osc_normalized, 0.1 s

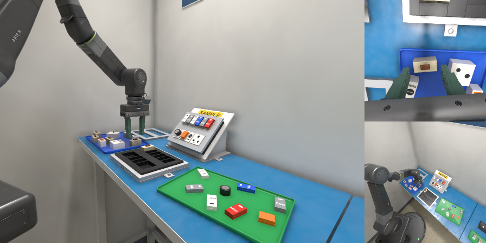R 556 -105 59, 0 0 -100, -95 31 0, 52. Camera -59 -587 248, 90 40 -17, 41 -91 4

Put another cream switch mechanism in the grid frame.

[0.001, 0.003, -0.051, 0.000, 0.000, 0.000, 0.05]
